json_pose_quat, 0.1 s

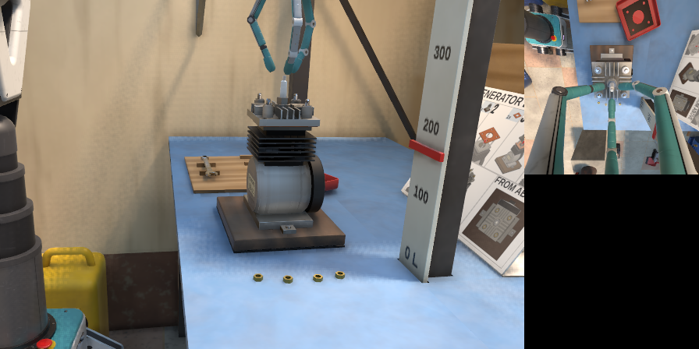R 587 -195 1064, 0 0 -100, 91 -41 0, 31, tips 0 -22 200, 19 11 200, -19 11 200. Camera 443 -1052 1121, 13 95 -29, 99 -12 5
{"arm": {"position": [0.587, -0.195, 1.064], "rotation": [0.001, -0.839, -0.544, -0.001], "gripper": 0.031, "thumb": [0.000, -0.022, 0.200], "index": [0.019, 0.011, 0.200], "middle": [-0.019, 0.011, 0.200]}}

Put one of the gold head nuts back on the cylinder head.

{"arm": {"position": [0.587, -0.203, 1.073], "rotation": [0.002, -0.844, -0.536, -0.001], "gripper": 0.020, "thumb": [0.000, -0.016, 0.200], "index": [0.014, 0.008, 0.200], "middle": [-0.014, 0.008, 0.200]}}
